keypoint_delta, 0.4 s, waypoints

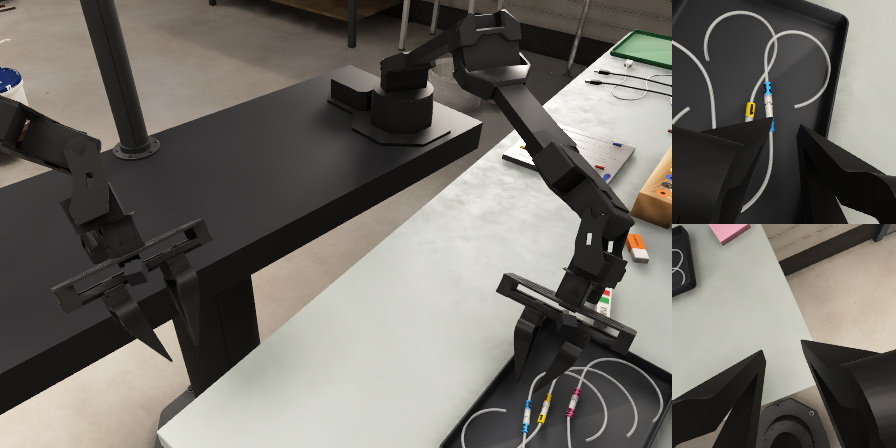R -158 425 340, 40 81 -43, -75 1 -66, 28. L 231 533 373, -36 82 -45, -77 1 64, 20. Camera 572, 0 63 78, 100 0 0

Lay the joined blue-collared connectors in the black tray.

R500500500 L524429525486501512516500486
